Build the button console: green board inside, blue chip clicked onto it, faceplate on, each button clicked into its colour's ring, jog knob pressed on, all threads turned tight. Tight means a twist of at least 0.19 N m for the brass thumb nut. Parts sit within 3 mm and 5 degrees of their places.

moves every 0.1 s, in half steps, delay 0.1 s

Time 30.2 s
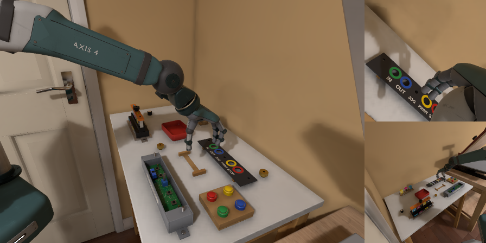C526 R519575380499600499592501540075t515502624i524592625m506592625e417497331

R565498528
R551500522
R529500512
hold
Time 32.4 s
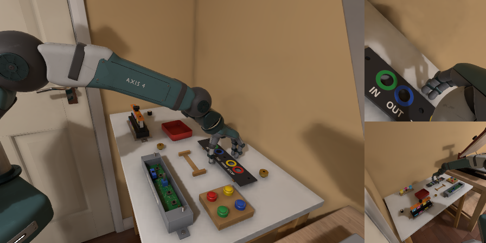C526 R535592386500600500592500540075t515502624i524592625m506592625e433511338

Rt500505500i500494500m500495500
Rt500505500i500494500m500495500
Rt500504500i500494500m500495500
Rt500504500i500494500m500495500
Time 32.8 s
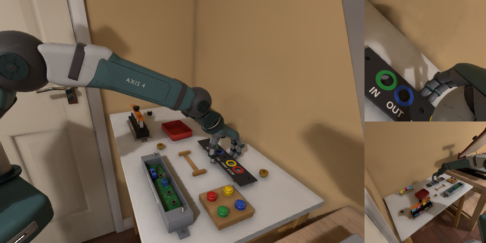C526 R535592386500600500592500540061t515508624i524584625m506585625e433511338

Rt500504500i500495500m500495500
Rt500499500i500500501m500495500
Rt500499500i500501500m500495500
Rt500503500i500499500m500499500
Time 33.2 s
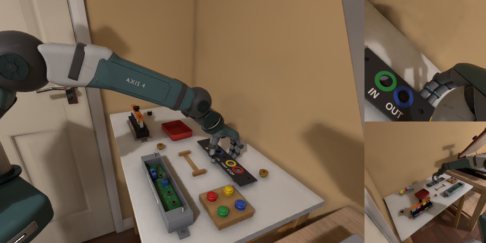C526 R535592386500600500592500540057t515509624i524581626m506580626e433511338

Rt501509499i500496499m500498499
Rt501515499i500493500m500496499
R499484498t501515499m500494499
R499458498i499492500m500493499
R485434492t500514499i499491499m500492498
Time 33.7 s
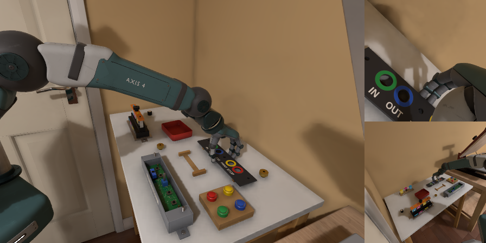C526 R535592386500600500592500540054t515512624i524580626m506580625e433511338

R458428482
R429442470
R407470459
R396492454
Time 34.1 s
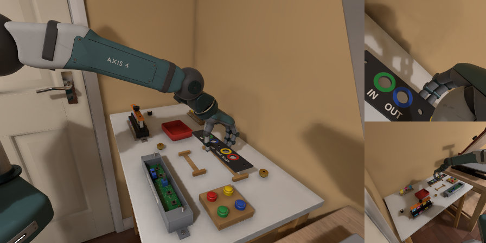C526 R527579383500600500592500540053t515511624i524579626m506579625e424502334

R390500453
R390500453
R390500453
R393500453
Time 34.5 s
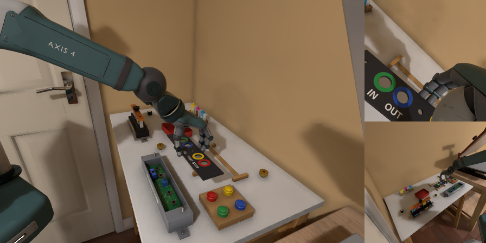C526 R505578373501600500592499540053t515511624i524579626m506579625e405490326

R397500456
R408500461
R421500468
R445500478
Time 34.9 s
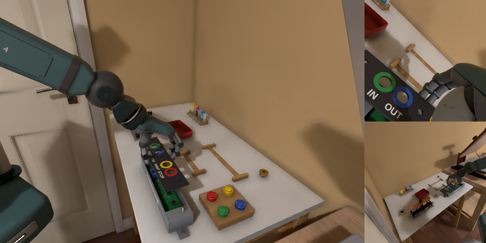C526 R484578364501600500592499540053t515511624i524579626m506579625e387485318

R474500489
hold
hold
hold
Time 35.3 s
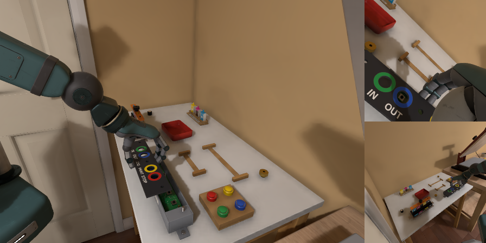C526 R477578361500600500592500540053t515511624i524579626m506579625e380484315

hold
B501500500
B509500499
B523500499
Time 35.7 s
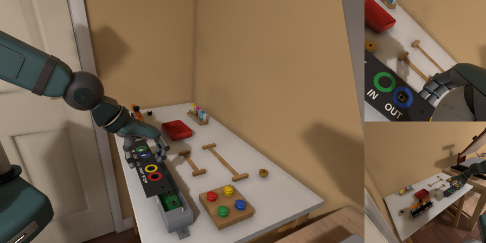C526 R477578361500600500592500540053t515511624i524579626m506579625e381484315

B533500501
B531500504
B518500504
hold
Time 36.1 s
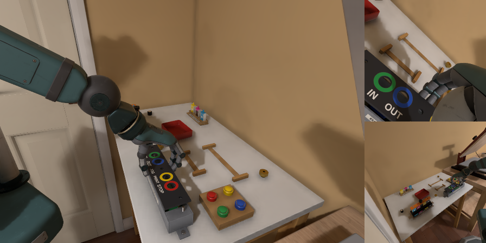C526 R488578354500600500592500539053t515511624i524579626m506579625e390484310

hold
hold
hold
hold
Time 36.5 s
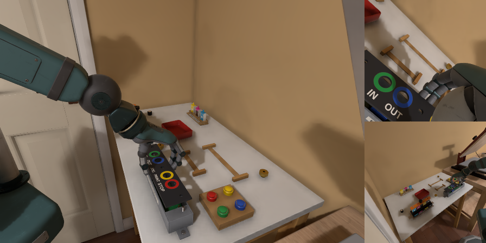C526 R488578355500600500592500540053t515511624i524579626m506579625e391484309

hold
hold
Rt502515498i499493499m500494499
hold
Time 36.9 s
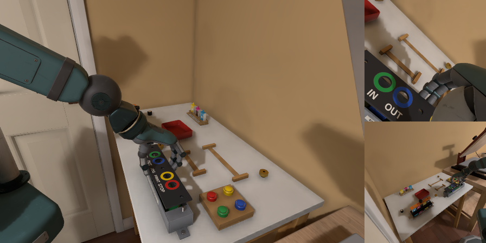C526 R488578354500600500592500539053t515511624i524579626m506579625e391484309

hold
R503516501
R508532502
R508540502
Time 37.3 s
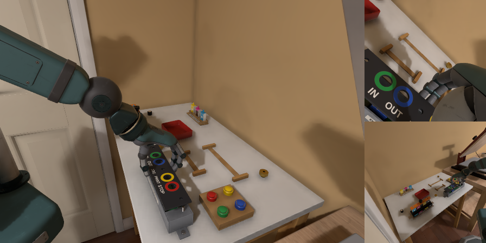C526 R488580354500600500592500539053t516511624i524579625m506579625e392484309

R503536501
R497522499
hold
hold
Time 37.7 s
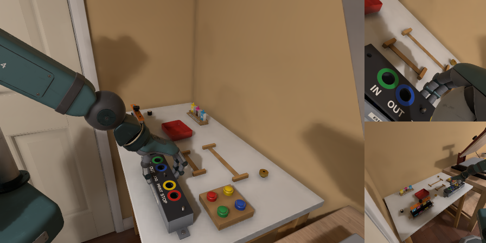C526 R489585355500600500592500539053t516512624i523580625m506580625e396484311

hold
hold
R497506499t500514499i500492499
R496506497
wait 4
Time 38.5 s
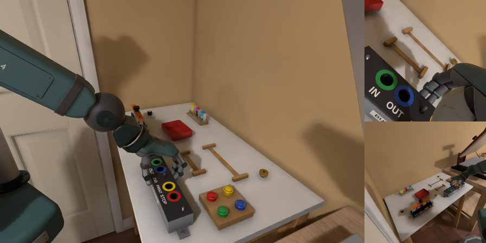C526 R489586354500600500592500539053t515511624i524579625m506580625e396484311

hold
R500502500
hold
R500502500
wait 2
Rt500507500i500496500m500497500
Rt501500500i500500501m500499500
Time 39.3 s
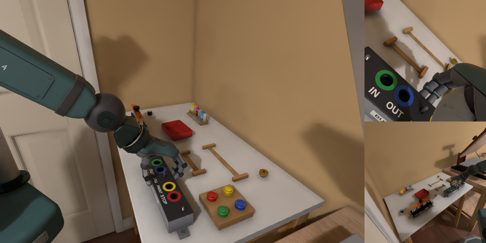C526 R489586355500600500592500539053t515512624i524579625m506580625e396484311

Rt500498500i500502500m500502500
Rt500496500i500504500m500504500
Rt500493500i500508500m500508500
R500498500i500507500
